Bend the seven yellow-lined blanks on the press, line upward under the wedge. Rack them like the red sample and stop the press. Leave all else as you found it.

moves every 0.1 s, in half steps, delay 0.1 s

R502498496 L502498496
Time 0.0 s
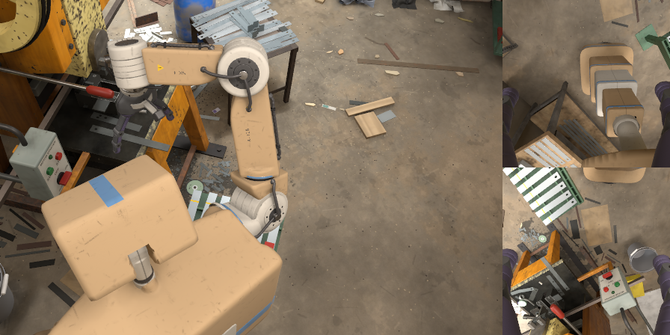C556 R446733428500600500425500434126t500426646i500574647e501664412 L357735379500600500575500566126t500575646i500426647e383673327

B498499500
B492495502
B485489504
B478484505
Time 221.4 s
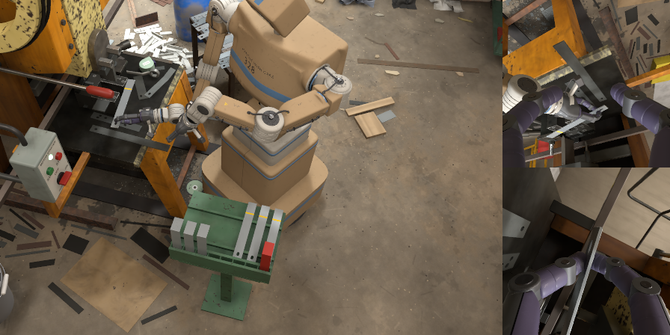C556 R383903573401509490496409459000t500494645i500507646e469887629 L447872532458588523437490423046t500532646i500469647e522814501

R487504515488510499500
R491502509494506498500
hold
R498504500
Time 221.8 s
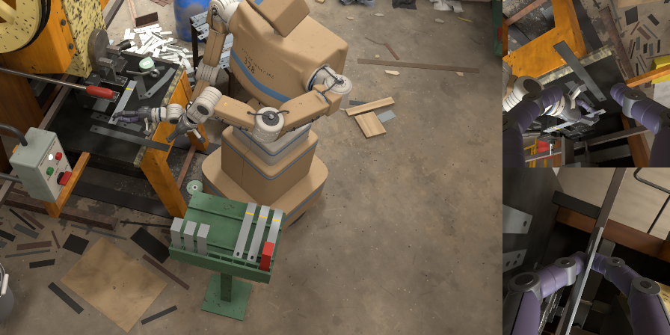C556 R381903577400509497492405470000t500494645i500507646e469887627 L447872532458588523437490423046t500532646i500469647e522814501

R498504500500500500500
hold
hold
hold
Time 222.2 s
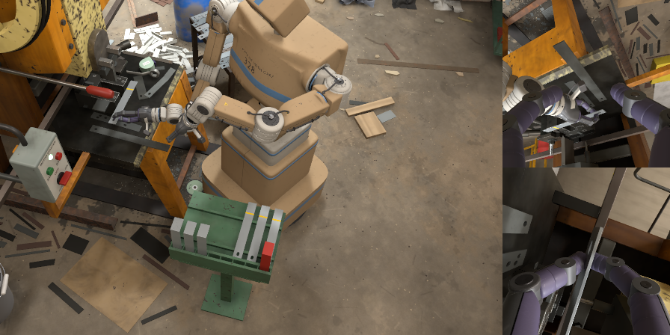C556 R381903577400509497492405471000t500494645i500507646e470887627 L447872532458588523437490423046t500532646i500469647e522814501

hold
hold
R500504500
hold
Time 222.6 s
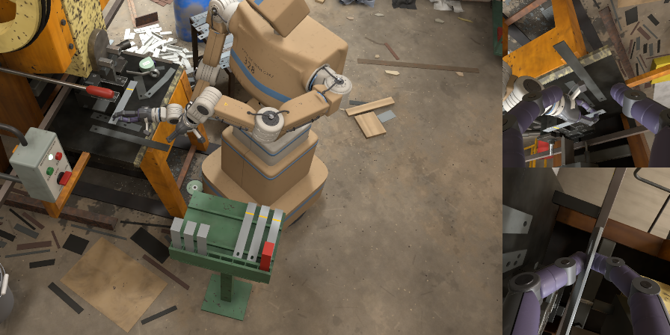C556 R381903577400509497492405471000t500494645i500507646e470887627 L447872532458588523437490423046t500532646i500469647e522814501

hold
hold
hold
hold
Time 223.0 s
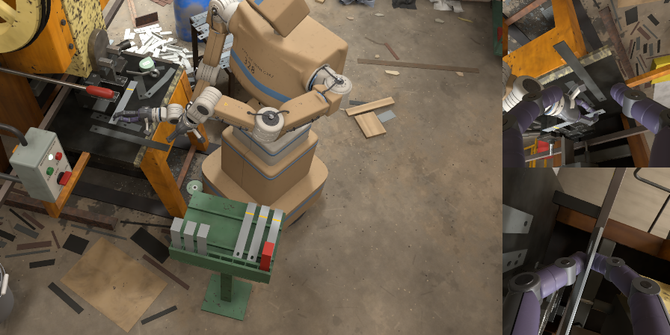C556 R381903577400509497492405471000t500494645i500507646e470887627 L447872532458588523437490423046t500532646i500469647e522814501

hold
hold
R486504503
R475508508500500504500
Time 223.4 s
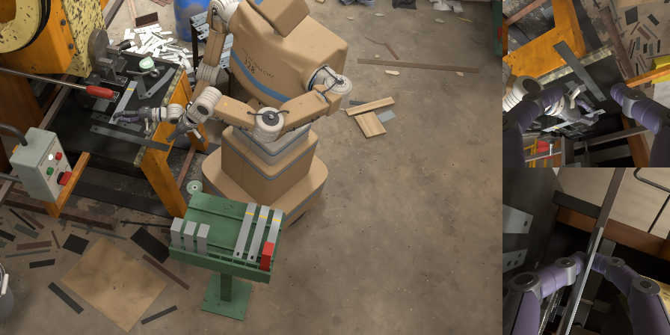C556 R381903577400509497492405471000t500494645i500507646e470887627 L447872532458588523437490423046t500532646i500469647e522814501

R455512514501498508500
R441516519501496510500
R435518521499496510500
R437518519499498508500
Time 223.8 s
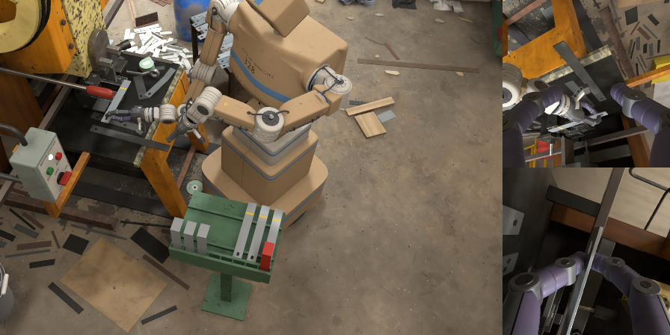C556 R371905580400503495499404471000t500494645i500507646e465886627 L447872532458588523437490423046t500532646i500469647e522814501

R445518518500498506500
R455518518500496504500
R469516515498496502500
R479514514498496500500
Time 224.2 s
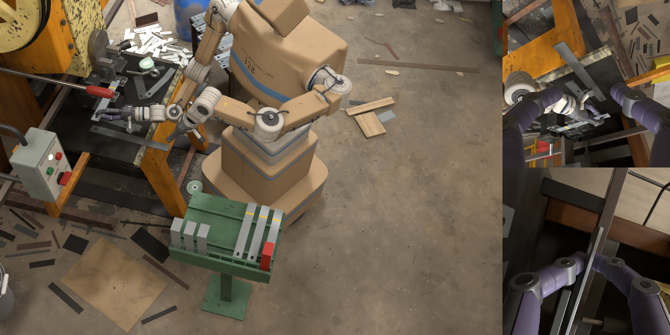C556 R361908584400498493504404472000t500494645i500507646e459884625 L446872532458588523437490423046t500532646i500469647e522814501

R487508511498496500500
R494506506
hold
hold
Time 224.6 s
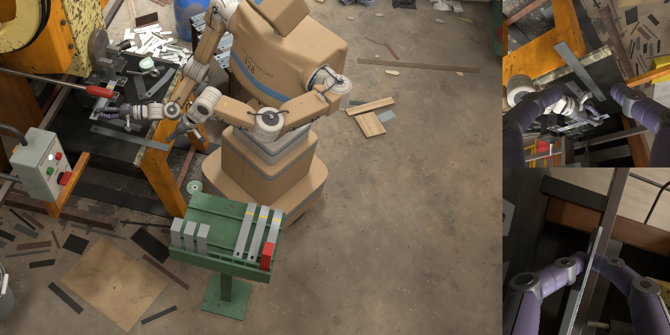C556 R360909586400497491505404474000t500494645i500507646e458884627 L447872532458588523437490423046t500532646i500469647e522814501

hold
R496506500
hold
Rt500523487i500465476
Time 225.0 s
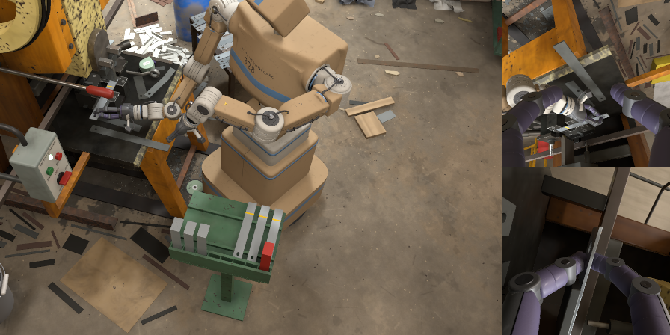C556 R360909586400497491505404474000t500494645i500507646e458884627 L447872532458588523437490423046t500532646i500469647e522814501

Rt500510495i500483492
Rt500499500i500501500
Rt500498500i500503500
Rt500496499i500505500
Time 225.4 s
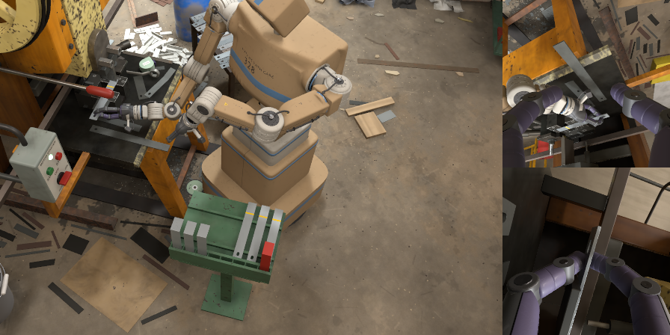C556 R360909586400497491505404474000t500492646i500508646e458884627 L447872532458588523437490423046t500532646i500469647e522814501

Rt500493500i500507500
Rt500492500
Rt500495500
Rt500498500
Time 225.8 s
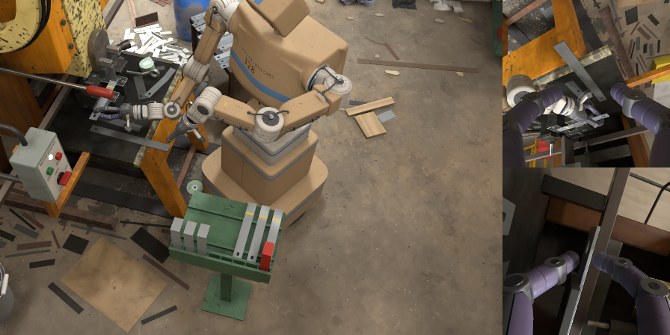C556 R360909586400497491505404474012t500485646i500514646e458884627 L447872532458588523437490423046t500532646i500469647e522814501

R500504498
R506504496
R519502492
R533498487
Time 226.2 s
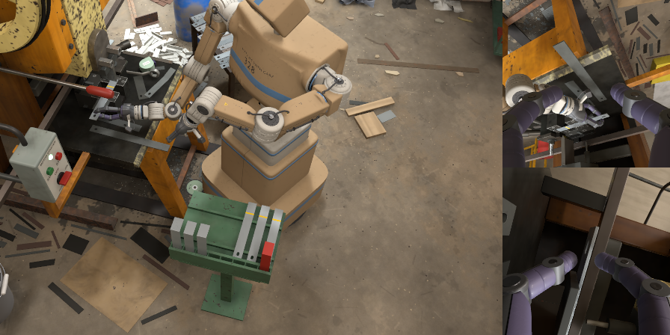C556 R361909586400497491505404474016t500483646i500516646e459884628 L447872532458588523437490423046t500532646i500469647e522814501

R547486482504498502500
R554470478506496506500
R554448476511494509500
R552432474515492513500e510508529
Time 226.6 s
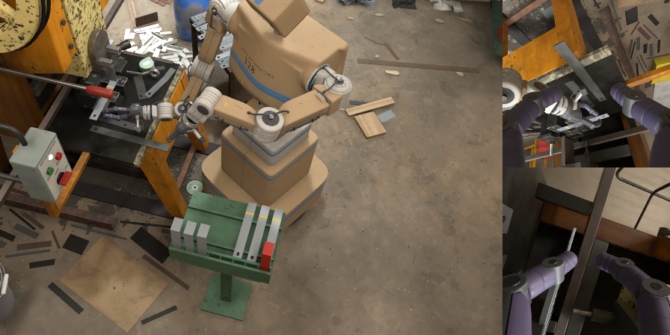C556 R370905582401496489507404471016t500483646i500516646e464887632 L447872532458588523437490423046t500532646i500469647e522814501

R544416474519490515500e497502532
R534404475522488518500
R526400476522488518500e494500523
R524398476522488520500e495500516
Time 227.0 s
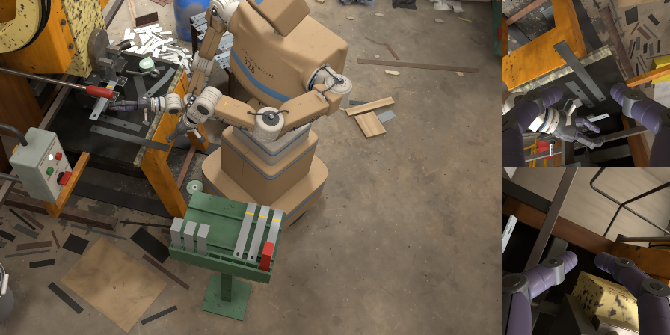C556 R381884576403488480520411458016t500483646i500516646e463887640 L447872532459588523437490423046t500532646i500469647e522814501

R524392478522488520500
R524394478522488520500
R524392476524488520500
R524394476524488520500
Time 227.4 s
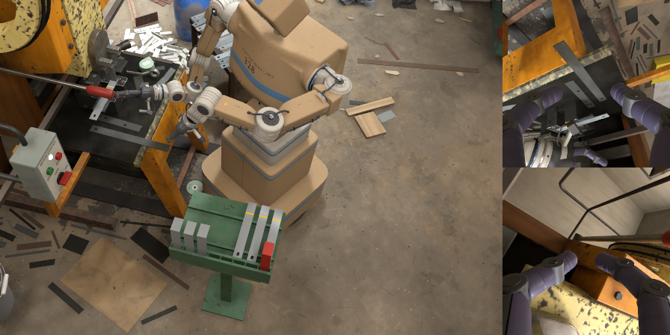C556 R386864571407480470533421448016t500483646i500516646e460886644 L447872532458588523437490423046t500532646i500469647e522814501

R522398474524488520500
R518400472524486520500e462482477
R511404465526486520500e456476471
R501412458526486520500e453472466
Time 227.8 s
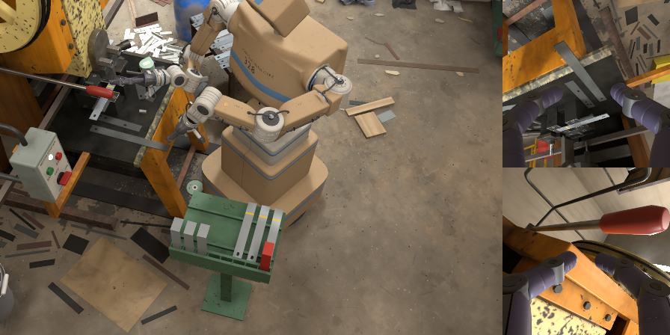C556 R392838564414473456550439438016t500483646i500516646e452883644 L447872532458588523437490423046t500532646i500469647e522814501

R486426451526486520500e445464468
R475440444526486520500
R469460444524486518500
R468476450519488515500
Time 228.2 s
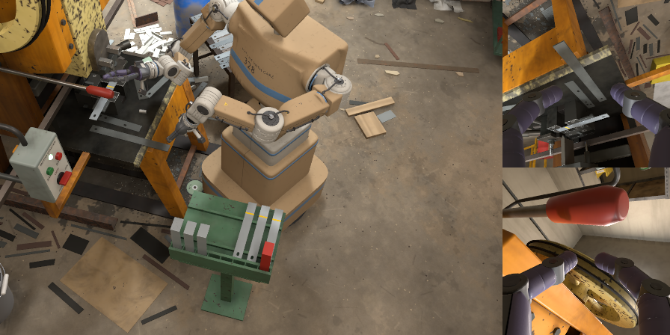C556 R390822553423471443564460434016t500483646i500516646e439875640 L446872532458588523437490423046t500532646i500469647e522814501

R471490464513492509500
R476498476508494505500
R485502489
R492504497
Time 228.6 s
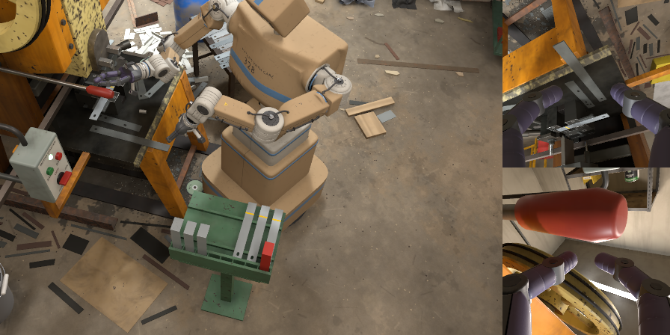C556 R386819546428471437569470434016t500483646i500516646e432868640 L447872532458588523437490423046t500532646i500469647e522814501

hold
hold
hold
hold
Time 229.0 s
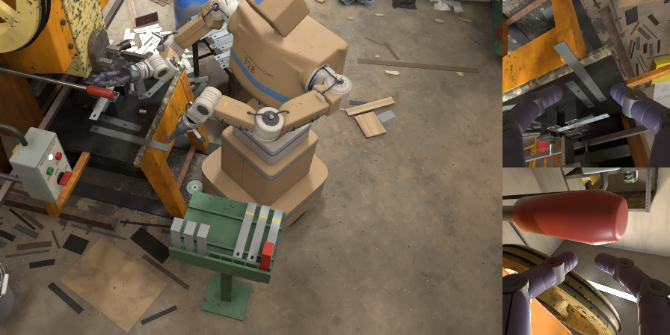C556 R386819546428471437569470434016t500483646i500516646e431868641 L447872532458588523437490423046t500532646i500469647e522814501

R494504502
R492504503
hold
hold
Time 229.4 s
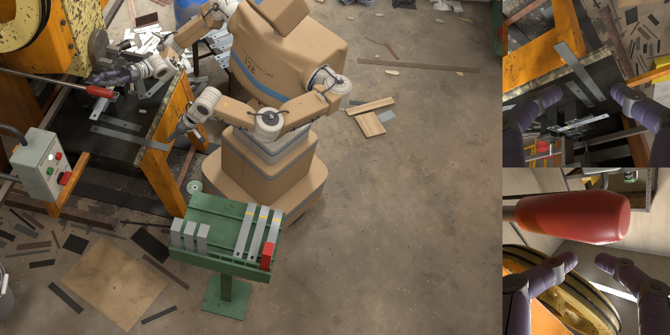C556 R385819546428471437569470434016t500483646i500516646e431867641 L447872532458588523437490423046t500532646i500469647e522814501

hold
hold
hold
R496510500t500497500i500503500
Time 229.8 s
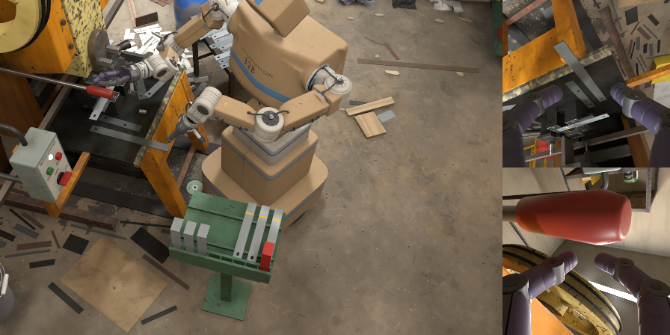C556 R385819546428471437569470434016t500483646i500516646e431867641 L447872532458588523437490423046t500532646i500469647e522814501

R494518500t500490500i500510500
R494532500
R492546501
R492558501
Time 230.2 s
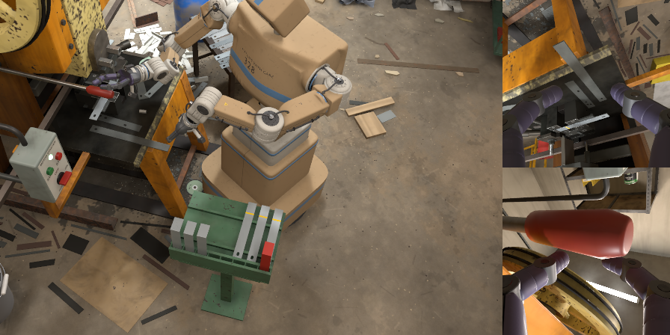C556 R385824546428471437569470434033t500474646i500524647e432868642 L447872532458588523437490423046t500532646i500469647e522814501

R492564501
R492566501
R492560501t500498501
R494548498
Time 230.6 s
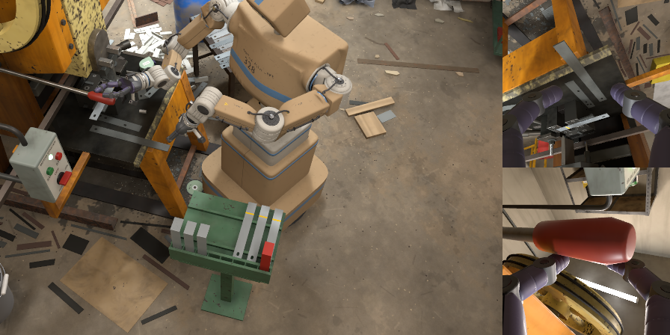C556 R385833546428470437570471435034t500475645i500526647e436872644 L447872532458588523437490423046t500532646i500469647e522814501

R496532498t500496502
R496516498
R496496498t500495501
R498470498
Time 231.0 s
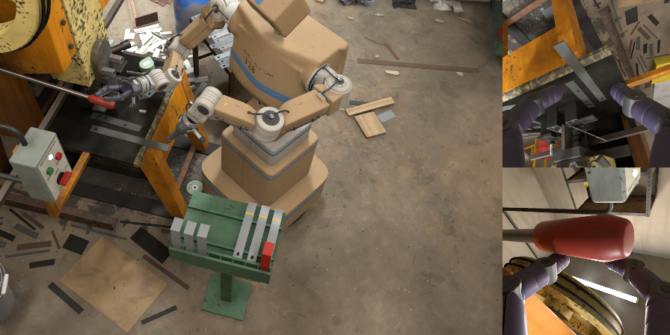C556 R384837547428470437570471434034t500476646i500526647e437873645 L447872532458588523437490423046t500532646i500469647e522814501

R500454500e484486479
R509444513498502494500t500495501
R520448528491506491500t500495501
R534472543485510485500
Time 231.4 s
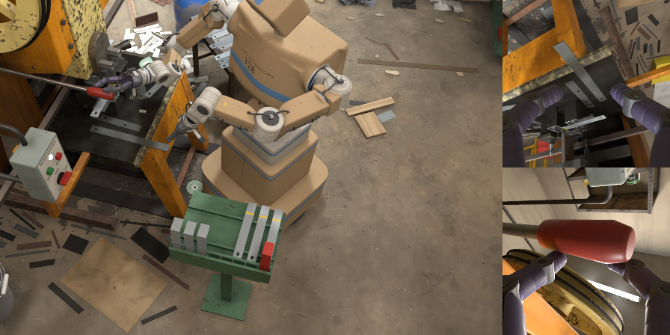C556 R386826548427471438568469434038t500471647i500526647e434871644 L446872532459588523437490423046t500532646i500469647e522814501

R537500557478514482500t500501499
R527538560476516478500t500503499
R515566557474518476500t500503499
R498590548474520476500
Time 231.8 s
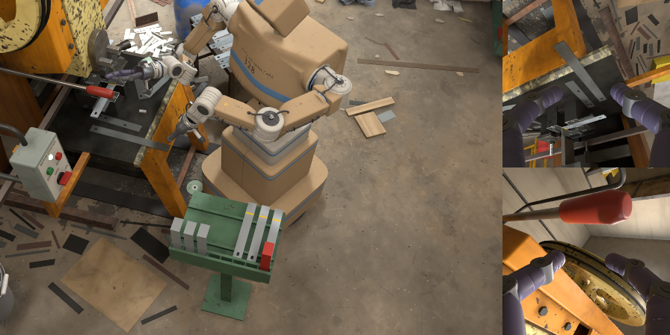C556 R393827558419473448558453434038t500471646i500526647e443878640 L447872532458588523437490423046t500532646i500469647e522814501

R485604537474520478500t500501500
R474610530474518478500e570530492
R472612526476516478500
R470612524476516478500
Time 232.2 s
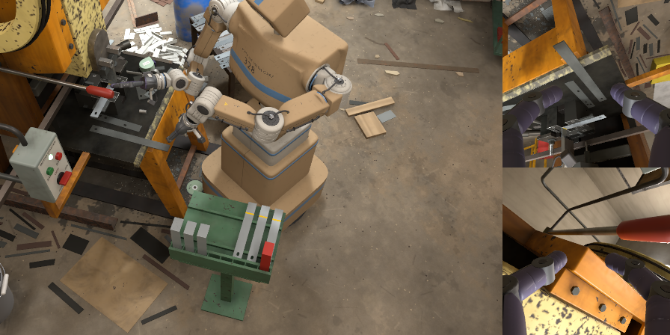C556 R391846567409479463541433438036t500473646i500526647e457885641 L447872532458588523437490423046t500532646i500469647e522814501

R470612522476518480500
R470612522478516478500
R472610522478516478500
R472610524478516478500
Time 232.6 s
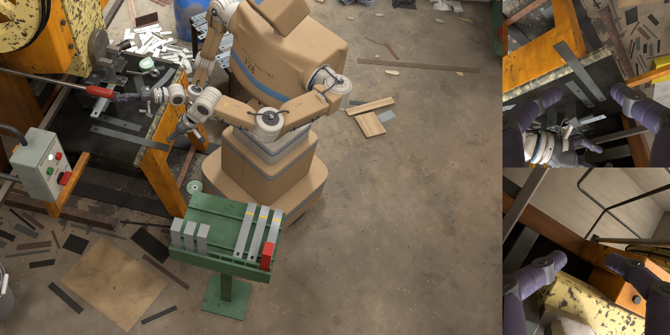C556 R385873573403489479520417449036t500473646i500526647e465888639 L447872532458588523437490423046t500532646i500469647e522814501

R470610524478516478500
R464608523478514478500
R460602523478514480500
R456590522483512483500e492494471
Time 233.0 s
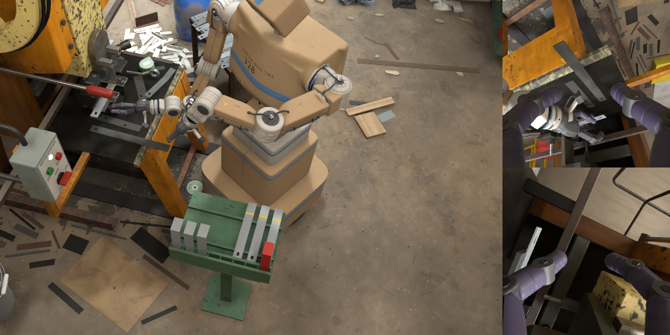C556 R379893578401500490504408460036t500473646i500526647e470888634 L447872532458588523437490423046t500532646i500469647e522814501

R455570520489508487500e480492478 Le515496481
R461546515493504491500e483492485
R473526510
R484512505
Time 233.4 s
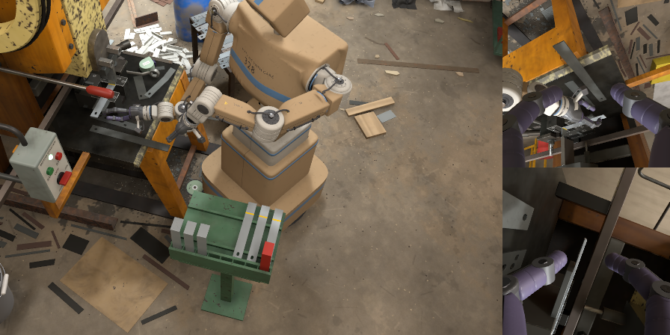C556 R370908583400508496493405470036t500473646i500526647e466887629 L447872532459588523437490423046t500532646i500469647e522813501

hold
hold
R498506498
hold
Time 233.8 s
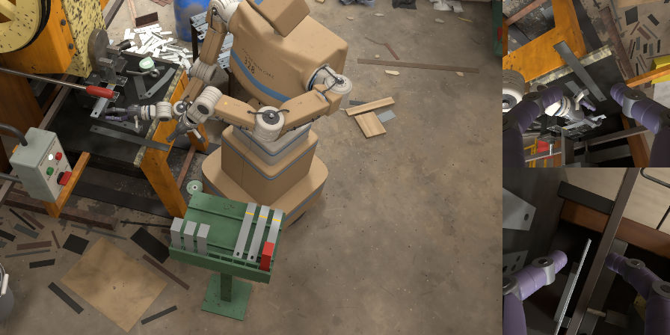C556 R369909583400509496493405470036t500473646i500526647e465886629 L447872532458588523437490423046t500532646i500469647e522813501

hold
hold
hold
hold
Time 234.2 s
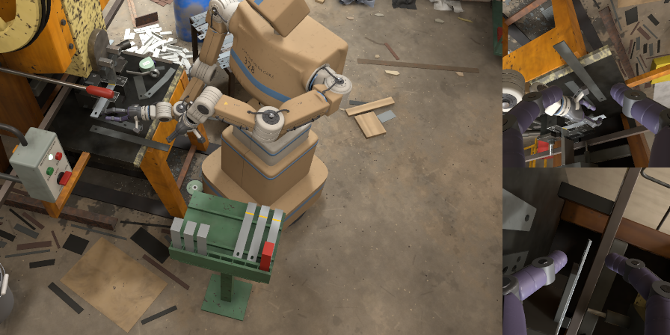C556 R369909583400509496493405470036t500473646i500526647e465886629 L447872532458588523437490423046t500532646i500469647e522813501

R500502498
hold
R498504498
hold
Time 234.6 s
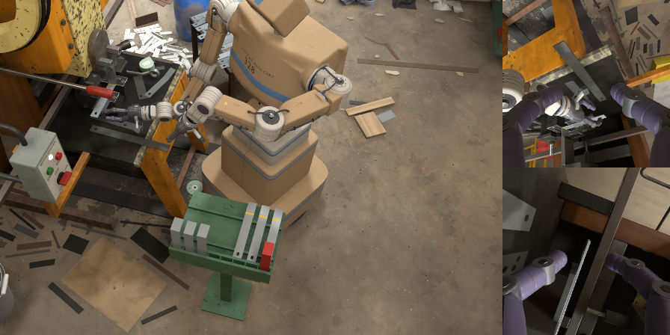C556 R370908583400509496493405470036t500473646i500526647e465886629 L447872532458588523437490423046t500532646i500469647e522813501

hold
hold
hold
R488506503500502500500t500502500i500498500
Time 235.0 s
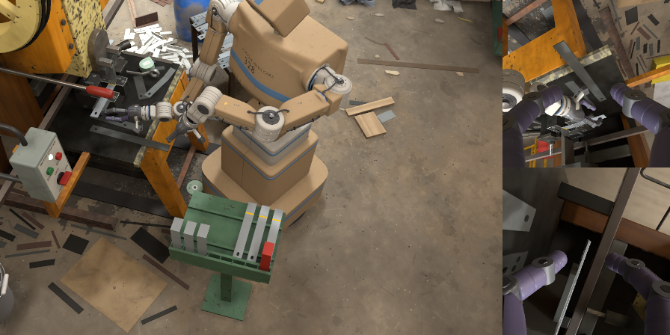C556 R369909583400509496493405470036t500473646i500526647e465886629 L447872532458588523437490423046t500532646i500469647e522813501

R477506508502502500500t500505500i500495500
R465506509502502498500t500505500
R459506511502502498500t500505500i500495500
R461506509t500505500i500495500
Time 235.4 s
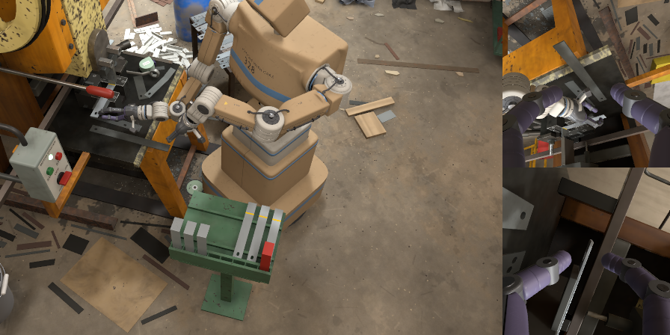C556 R364909585400509497492405469027t500478646i500522647e463886628 L447872532458588523437490423046t500532646i500469647e522813501

R468504507t500505500i500495500
R478504506t500505500i500495500
R486504503t500505500i500495500
R492504501t500505500i500495500
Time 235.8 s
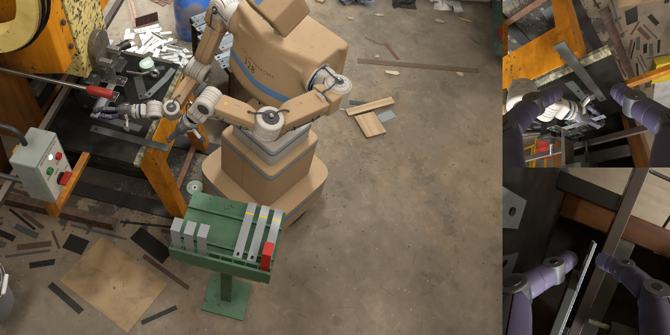C556 R359909586400509498492405469017t500483646i500517647e459884627 L447872532458588523437490423046t500532646i500469647e522813501

Rt500505500i500495500
Rt500505500i500495500
Rt500505500i500495500
Rt500505500i500495500
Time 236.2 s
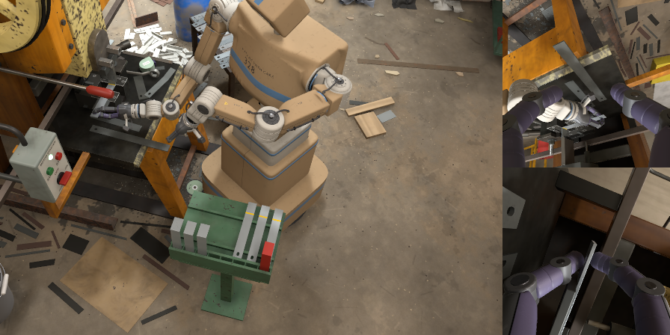C556 R359909586400509498492405469004t500490646i500511647e459884627 L447872532458588523437490423046t500532646i500469647e523813501

Rt500500499i500495500
Rt500510495i500484492
Rt500521488i500470481
Rt500529481i500461469
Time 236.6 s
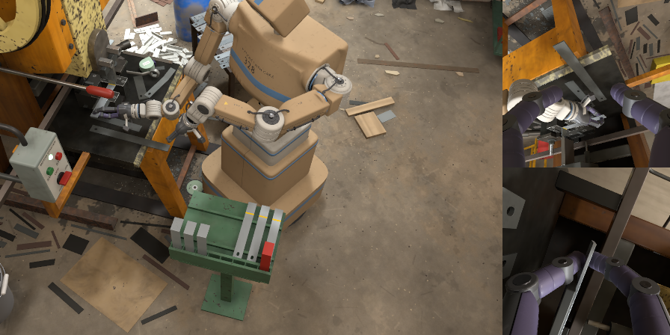C556 R359909586400509498492405469000t500492646i500507647e459884627 L447872532458588523437490423046t500532646i500469647e522813501

Ri500462471
Rt500528482
R498504498506500500500i500462472 Lt500496500i500505500
R500502496514500497500
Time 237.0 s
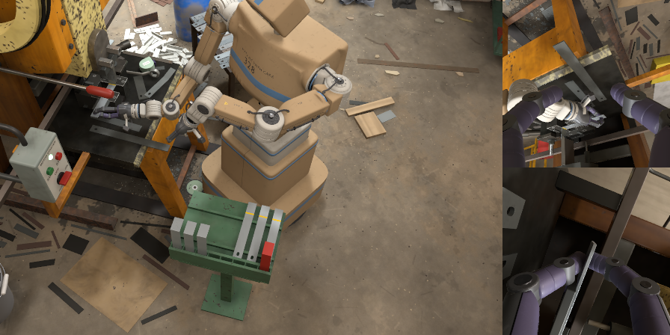C556 R359909586400509498492405469000t500493645i500507646e459884627 L447872532458588523437490423046t500532646i500469647e522813501

R506502496514502495500 Lt500496500i500504500
R510500497508502497500 Lt500495499i500509498
R524500494504502500500 Lt500499500i500501500
R541498489502504500500 Li500499500
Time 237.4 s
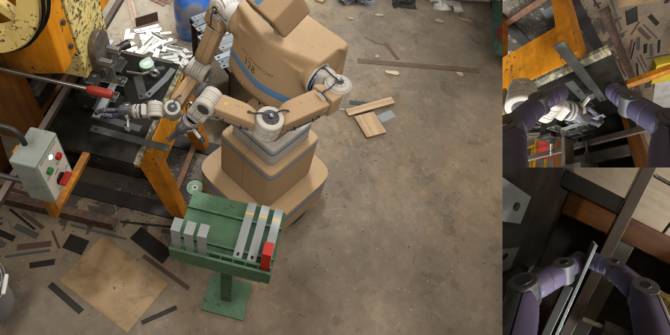C556 R361909585401511499490408462000t500493645i500507646e460884627 L447872532459588523437490423032t500526645i500477646e523813501

R563496483502504500500 Lt500501501
R578494476
R588494469506498502500
R583494465510492503500
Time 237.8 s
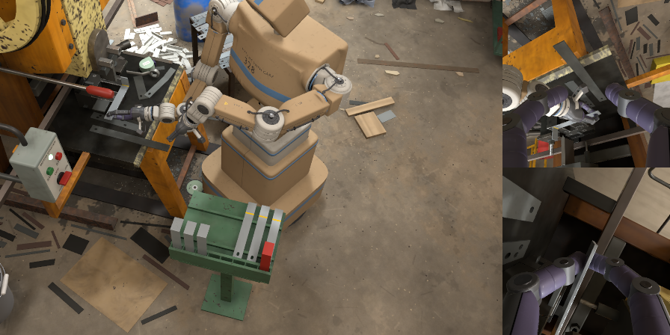C556 R376907581401512501489408461000t500493645i500507646e468886626 L447872532458588523437490423035t500527646i500475646e523813501

R573494462514484505500
R561494459517476507500e540510521
R549496458519470509500 L496500498500502500500
R539498457521468508500 L495498492498504502500
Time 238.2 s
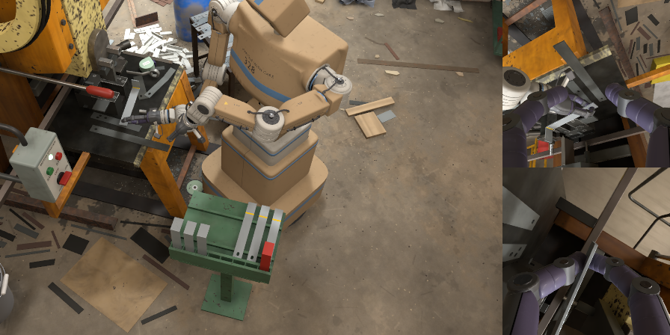C556 R391905573401508488498413451000t500493645i500507646e476889629 L447872532459588523437490423036t500527646i500474646e522813501

R535498457523466506500 L497492482496506506500
R533496457523466506500 L500484472493508511500
R533496459523466506500 L503476460489514517500
R533496457523466508500 L506470447486518521500
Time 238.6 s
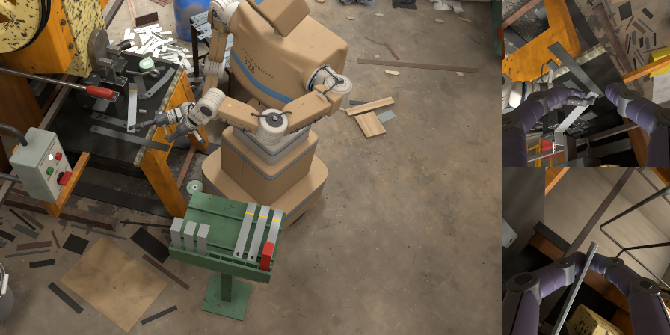C556 R398904564405507469513420441000t500493645i500507646e476890637 L447870529455587522434485426036t500527646i500474646e525812498

R531498457521466508500 L507466441484520525500
R531496457521466506500 L507462439484522527500
R533496457521466506500 L507462437484522527500
R533494455521466508500 L507462433482522528500
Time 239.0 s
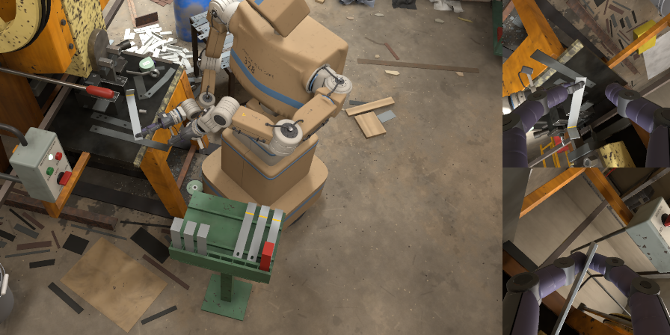C556 R407902553417509446535432435000t500493645i500507646e471889645 L449861516442579520429463441036t500527646i500474646e535811487

R532494453521464508500 L507462433482522528500
R534492453521464508500 L507462435482522528500
R534490451519466509500 L507462437484522527500
R536490445517466509500 L507462435484522529500
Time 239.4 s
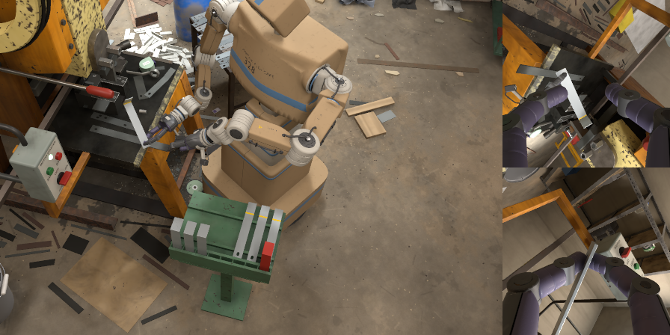C556 R415900543432514428555445438000t500493645i500507646e464888649 L451852502430568521430441459036t500527646i500474646e548812479

R534488443515464511500e457486483 L507462435482522530500
R535486441513464513500 L507464435482522528500
R537486437513464513500 L507464437484522527500
R539484433511464513500 L507464437484522527500
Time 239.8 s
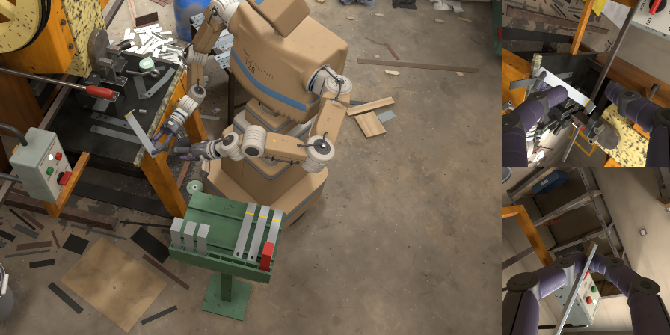C556 R424897530451517415574456449000t500493645i500507646e455884648 L453843488421556525439423478036t500527646i500474646e559813474

R539480431509462511500 L505466441484520525500
R538478429507462511500 L504472452488516521500
R538478425505462514500 L501480464491512515500
R540478423505462514500 L500488476493508511500
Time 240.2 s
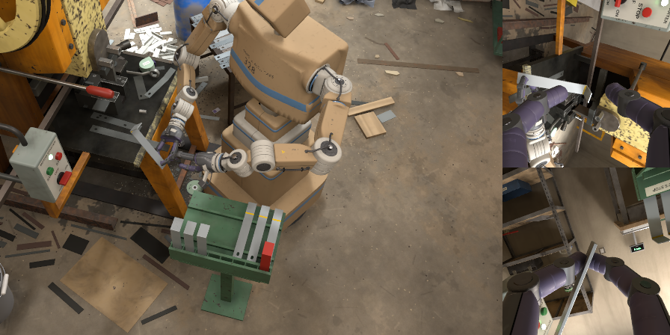C556 R433893515474520406589467468000t500493645i500507646e447880640 L455836477416544531452413494036t500527646i500474646e564813472

R542476420505462514500 L497494486
R544474418503462514500 L498498494498502502500
R542474418501462514500
R542474418503462514500
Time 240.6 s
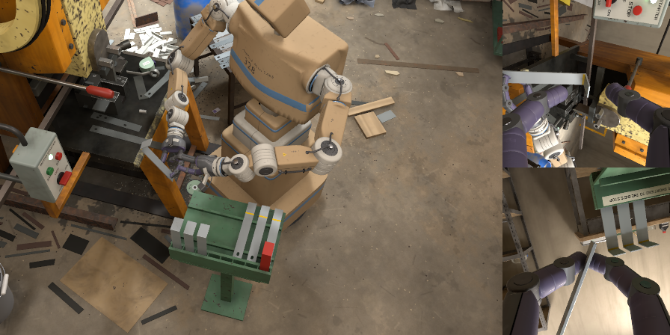C556 R442889500495521402596476490000t500493645i500507646e441874626 L455834474415542533455411498036t500527646i500474646e564812472

R538476425503466514500
R531478437503472510500
R522484454501478508500
R514488471500486506500
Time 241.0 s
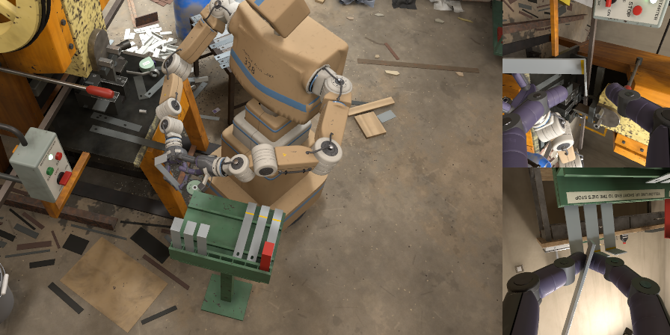C556 R452883483518523404598485515000t500493645i500507646e440863609 L455834474415542533455411498036t500527646i500474646e564812472

R507496483500492504500
hold
R498500498
hold
